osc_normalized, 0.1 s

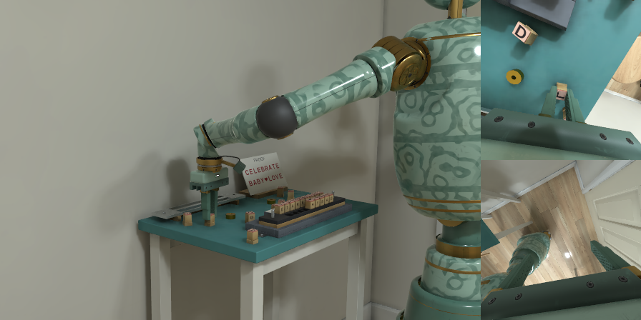R 339 -457 342, 0 0 -100, 0 -100 0, 110. L 429 502 31, 0 0 -100, -31 95 0, 17. Base. Camera -804 1380 438, 77 -61 -17, -62 -78 1

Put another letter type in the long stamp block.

[0.000, 0.000, 0.000, 0.000, 0.000, 0.000, -1.00, -0.002, -0.006, 0.060, 0.000, 0.000, 0.000, 1.00, 0.000, 0.000, 0.000]
